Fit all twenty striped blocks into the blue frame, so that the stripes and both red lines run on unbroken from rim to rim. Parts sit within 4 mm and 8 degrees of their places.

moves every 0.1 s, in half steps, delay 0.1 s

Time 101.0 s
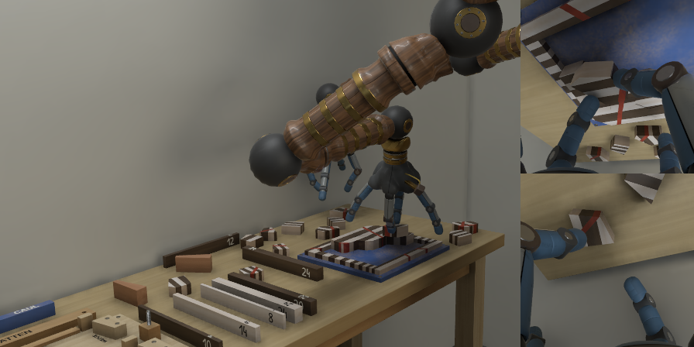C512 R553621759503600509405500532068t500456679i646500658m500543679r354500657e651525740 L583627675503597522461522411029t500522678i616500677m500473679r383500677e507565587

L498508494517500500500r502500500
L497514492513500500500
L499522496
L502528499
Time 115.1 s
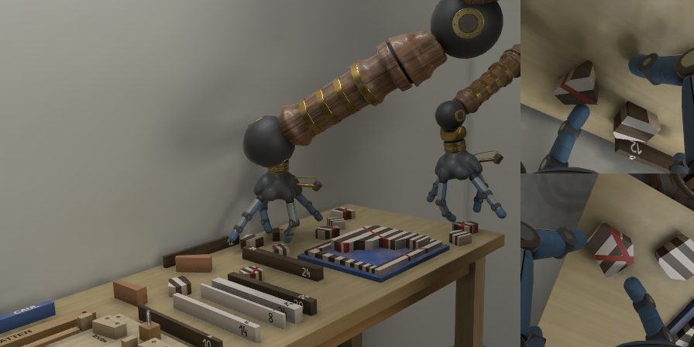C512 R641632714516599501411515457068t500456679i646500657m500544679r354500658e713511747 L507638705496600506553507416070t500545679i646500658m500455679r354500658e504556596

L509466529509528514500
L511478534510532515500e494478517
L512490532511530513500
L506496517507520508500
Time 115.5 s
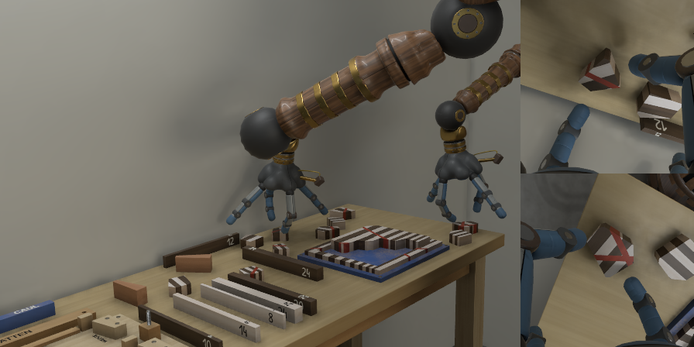C512 R641633714516599501411515457068t500456679i646500657m500544679r354500658e713511747 L509633711489598514535517408070t500545679i646500658m500455679r354500658e502553598

hold
L499498498
hold
Lt500498500m500503500
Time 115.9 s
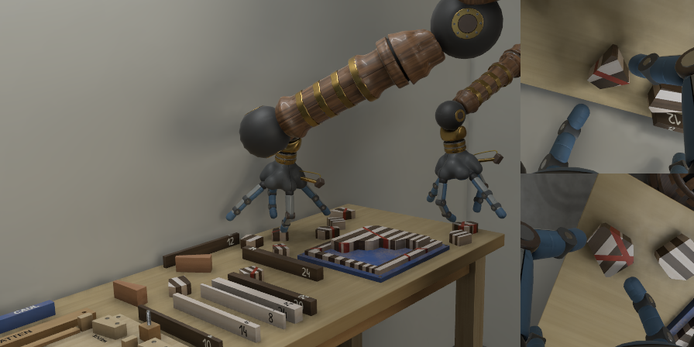C512 R641632714516599501411515457068t500456679i646500657m500544679r354500658e713511747 L509633713487598517529520406070t500545679i646500658m500455679r354500658e502552598

L500500496500512500500t500495500m500505500
L500498494500522500500m500505500
L500498494501516497500t500495500m500506500
Lt500498500m500502500
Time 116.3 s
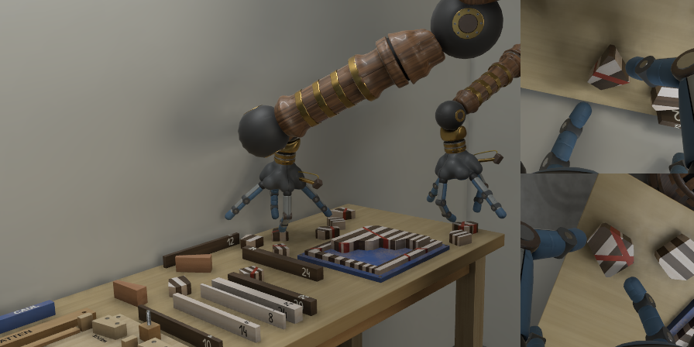C512 R641632714516599501411515457068t500456679i646500657m500544679r354500658e713511747 L509633712490598518519520404060t500540679i646500658m500460679r354500658e501552597

L499498498500500500500t500496499i499500501m500506498r501500501
L499498498t500498500i501500500m500502500r499500500
L499502498t500497499i499500501m500505498r501500501
L500522500t500500501i500500499m500500501r500500499
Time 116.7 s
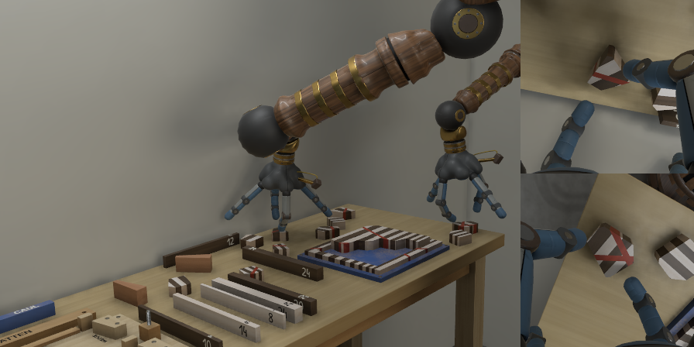C512 R641632714516599501411515457068t500456679i646500657m500544679r354500658e713511747 L509633712490598518519519404053t500537678i646500657m500464678r354500657e501552597

L500538500t500496501m500504501
L501528497i502500498m500503501r498500498
L500506496t500495500m500505500
Lt500494500m500506500e498492505
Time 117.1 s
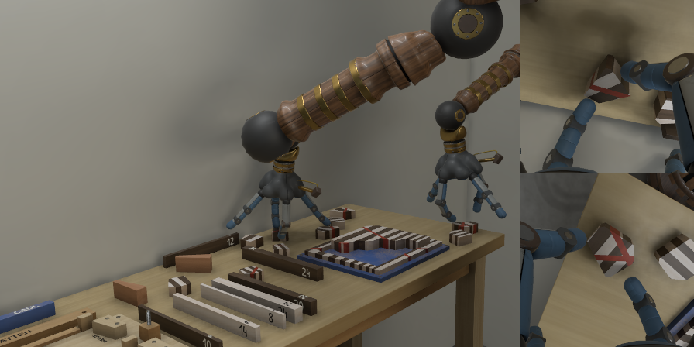C512 R641633714516599501411515457068t500456679i646500657m500544679r354500658e713511747 L509639713490598518519519404047t500533679i642500661m500467679r358500661e503555597

Lt500494500m500505500
Lt500495500m500500499
Lt500497498m500505498
Lt500494497i500500499m500509496r500500499
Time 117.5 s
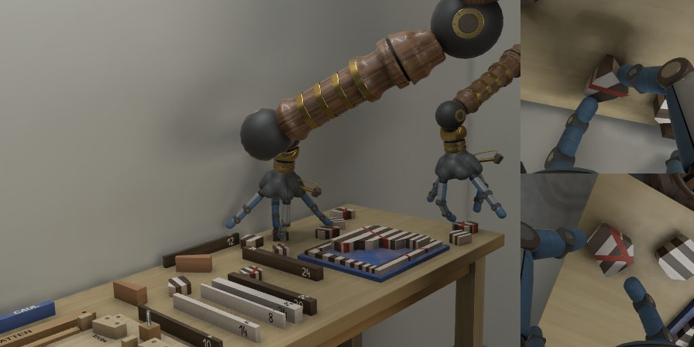C512 R641632714516599501411515457068t500456679i646500657m500544679r354500658e713511747 L509639712490598518519520404038t500527679i643500660m500470679r357500660e502554597

Lt500495497i498500502m500511496r502500502
Lt500493497i497500503m500512495r503500503
Lt500493496i498500502m500513494r503500502
Lt500492496i497500502m500514494r503500502
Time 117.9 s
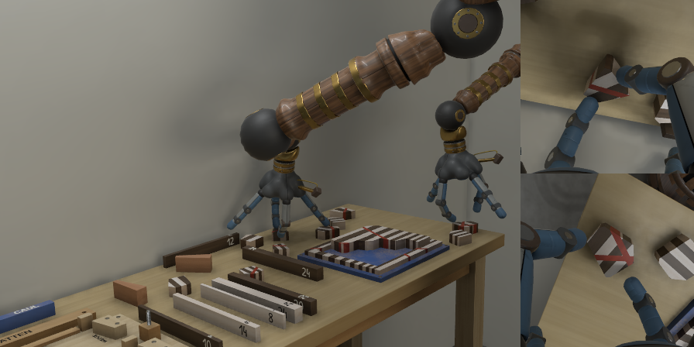C512 R641632714516599501411515457068t500456679i646500657m500544679r354500658e713511747 L509639712490598518519520404036t500527678i639500664m500471679r361500664e502554597

Lt500491496i496500503m500515493r504500503
L501496497t500491496i496500503m500517492r507500505
L499488498
L501462497t500490495i497500502m499519490r506500504
